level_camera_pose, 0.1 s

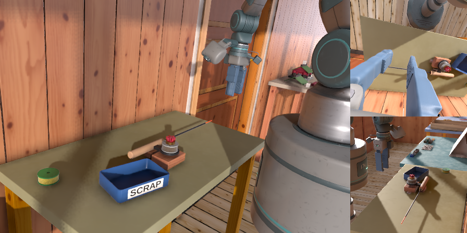R 231 237 1040, -3 100 -5, -67 -6 -74, 38. Camera 466, 3 32 95, 99 -11 0
R558559510497600495433494426038

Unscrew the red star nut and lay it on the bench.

R546560503494600493428491431038
